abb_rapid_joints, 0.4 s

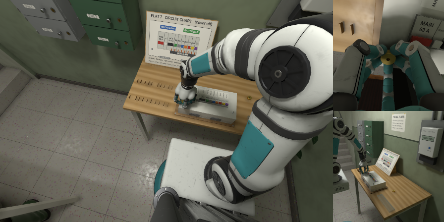R joints -30 13 129 0 38 163, 404 197 91, 0 0 -100, -69 -72 0, 18, tips 0 -18 145, 17 -5 146, 10 13 145, -10 13 145, -17 -6 146. Torso joints 685. Base. Camera 2 202 760, 43 10 -90, 23 -97 0
MoveAbsJ [-29.7,12.5,129.5,0.0,37.9,163.2], vmax, fine, tool0;
g_MoveTo 17.7;
Set_thumb [0.0,-17.7,145.4];
Set_index [16.8,-5.3,145.6];
Set_middle [9.7,13.4,145.1];
Set_ring [-10.1,12.8,145.1];
Set_little [-16.8,-5.5,145.6];
Set_torso [684.7];
Set_base [0.0,0.0,0.0];

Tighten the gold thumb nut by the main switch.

MoveAbsJ [-29.9,12.2,129.2,-0.1,38.6,154.4], vmax, fine, tool0;
g_MoveTo 20.0;
Set_thumb [0.0,-18.8,145.4];
Set_index [18.0,-5.4,145.6];
Set_middle [9.8,14.5,145.1];
Set_ring [-10.2,13.9,145.1];
Set_little [-17.9,-5.5,145.7];
Set_base [0.1,0.1,0.0];
